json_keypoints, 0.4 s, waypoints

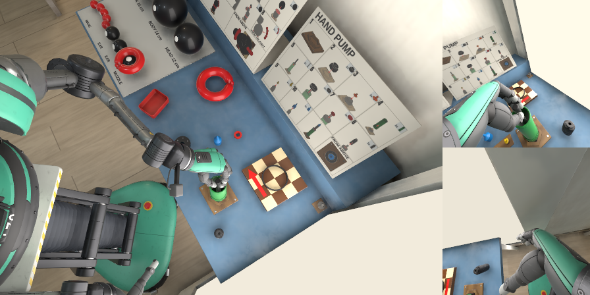R 321 -115 941, 52 55 -65, 21 -82 -53, 96, tips 15 -12 123, 21 106 124, 4 106 125, -13 107 122, -28 104 102. L 450 162 963, 19 -28 -94, -92 -38 -7, 6, tips 16 -34 124, 24 -54 125, 6 -57 125, -10 -43 56, -22 -42 51. Camera 474 12 1759, -3 30 -95, 100 10 0
{"right": {"points": [258.8, -180.8, 1019.0, 309.0, -66.9, 971.2, 333.6, -162.5, 910.2], "thumb": [15.0, -12.0, 123.1], "index": [21.1, 105.7, 124.2], "middle": [4.0, 106.3, 125.3], "ring": [-12.5, 106.7, 121.6], "little": [-28.1, 104.4, 102.2]}, "left": {"points": [426.8, 196.1, 1075.9, 437.8, 157.0, 962.3, 461.8, 166.9, 964.2], "thumb": [15.7, -34.2, 123.9], "index": [23.9, -53.6, 124.9], "middle": [5.9, -57.0, 124.8], "ring": [-9.8, -43.0, 56.2], "little": [-21.7, -41.7, 51.1]}}

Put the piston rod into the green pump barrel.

{"right": {"points": [259.1, -180.6, 1019.1, 309.2, -66.7, 971.2, 333.9, -162.3, 910.3], "thumb": [14.9, -12.0, 123.1]}, "left": {"points": [424.9, 195.5, 1075.6, 435.7, 156.1, 961.9, 462.2, 167.9, 964.0], "thumb": [15.7, -31.8, 123.9], "index": [24.1, -54.7, 125.0], "middle": [6.4, -58.3, 125.1], "ring": [-10.0, -42.9, 55.9], "little": [-21.0, -40.8, 51.8]}}
